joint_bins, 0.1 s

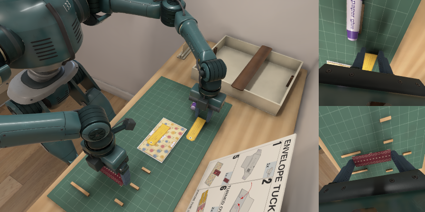R joints 110 42 -121 104 -81 69 -32, 462 -198 80, 4 1 -100, 100 -3 4, 96. L joints 86 23 -97 63 -89 81 -50, 583 155 34, 0 0 -100, 100 -1 0, 33. Torso joints 335. Base. Camera 727 -378 665, -36 57 -74, 85 53 0

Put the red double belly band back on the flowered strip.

128 128 128 128 128 128 128 209 127 127 128 126 128 127 127 70 128 128 128 128
